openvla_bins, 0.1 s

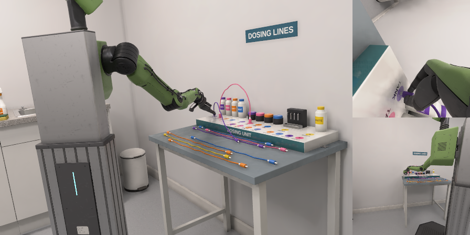R 230 -31 1836, 83 51 25, -22 -11 97, 1, tips 17 35 124, 16 58 125, 6 45 63, -10 43 55. Base. Camera 1220, -9 -98 -19

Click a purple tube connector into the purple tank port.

128 129 128 128 128 128 0 128 128 128 128 128 128 129 128 128 128 128 128 128 128 128
